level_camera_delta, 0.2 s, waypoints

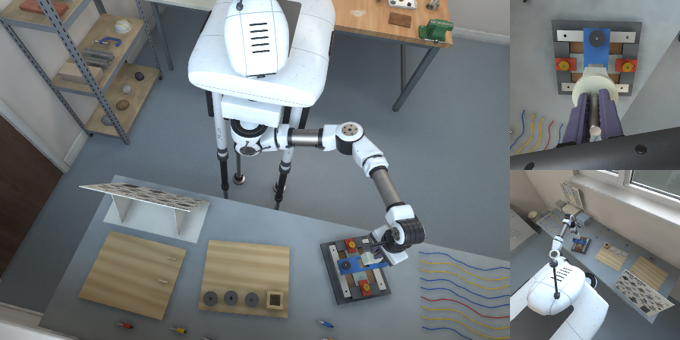R 430 1011 254, -1 100 0, -42 0 91, 12. Base. Camera 1284, 3 87 49, 100 -3 0

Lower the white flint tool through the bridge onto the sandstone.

R510524503500499500489 B500500500
